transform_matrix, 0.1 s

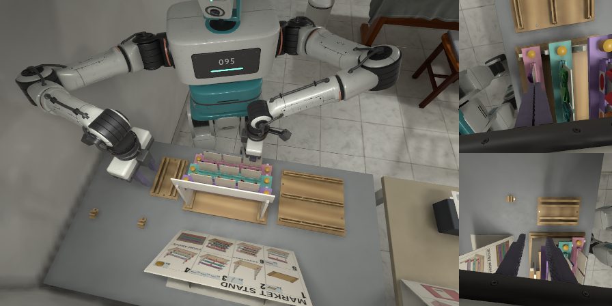R 420 -270 1071, -1 -1 -100, -90 43 0, 40. L 344 66 955, 0 0 -100, 95 -30 0, 1. Base. Camera 723 -49 1730, -47 4 -88, 12 99 -2
right matrix: -0.426 -0.905 -0.007 0.420 -0.905 0.426 -0.006 -0.270 0.008 0.004 -1.000 1.071; gripper: 0.040
left matrix: 0.297 0.955 -0.001 0.344 0.955 -0.297 0.002 0.066 0.002 -0.002 -1.000 0.955; gripper: 0.001
base: 0.000 0.000 0.000

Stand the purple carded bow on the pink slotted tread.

right matrix: -0.426 -0.905 -0.007 0.420 -0.905 0.426 -0.006 -0.270 0.009 0.004 -1.000 1.071
left matrix: 0.298 0.955 -0.001 0.342 0.955 -0.298 0.003 0.067 0.002 -0.002 -1.000 0.950; gripper: 0.000
